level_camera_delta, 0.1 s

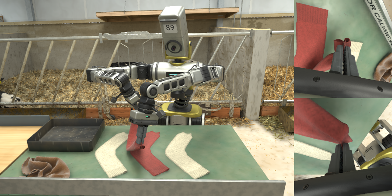R -56 448 1119, 37 91 17, -42 0 91, 3. L -41 447 809, -20 96 -21, -83 -28 -49, 4. Base. Camera 1406, -1 31 95, 100 3 0

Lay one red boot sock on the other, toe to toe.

R519526503500500500499 L518527498504500495499 B500500500
